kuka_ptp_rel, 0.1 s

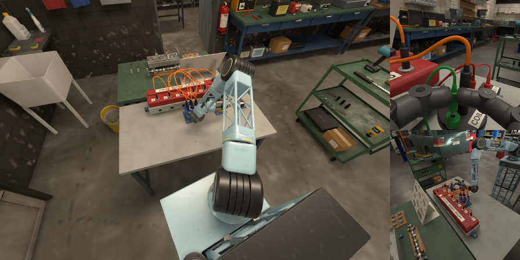R joints 36 73 25 102 38 -98 67, 741 -415 157, 36 -93 -4, -93 -36 0, 2, tips 0 -15 157, 30 94 176, 0 11 160, -30 101 174. Torso joints 635. Base. Camera 6 170 977, 53 -27 -81, -45 -89 0

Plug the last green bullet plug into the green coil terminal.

PTP_REL {A1 -0.03, A2 0.22, A3 -0.09, A4 -0.25, A5 -0.08, A6 0.07, A7 0.04}
GRIP(0.0)
